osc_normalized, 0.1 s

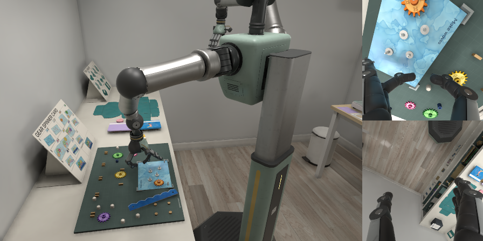R 558 -404 487, 0 0 -100, 0 100 0, 126, tips 0 -75 145, 23 74 147, 0 74 147, -23 74 147. L 316 447 47, -1 -5 -100, 16 99 -5, 26, tips 0 23 129, 23 -100 132, 0 -21 131, -23 -101 131. Base. Camera -521 988 744, 65 -63 -42, -69 -72 1

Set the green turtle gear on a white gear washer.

[-0.002, 0.000, 0.001, 0.000, 0.000, 0.000, -1.00, 0.000, 0.000, 0.000, 0.000, 0.000, 0.000, 0.000, 0.000, 0.000, 0.000, 0.000, 0.000, 0.146, 0.006, 0.000, 0.003, -0.010, 0.052, 0.58, 0.000, 0.000, 0.000, 0.000, 0.000, 0.000, 0.000, 0.000, 0.000, 0.000, 0.000, 0.000, 0.000, 0.000, 0.000]
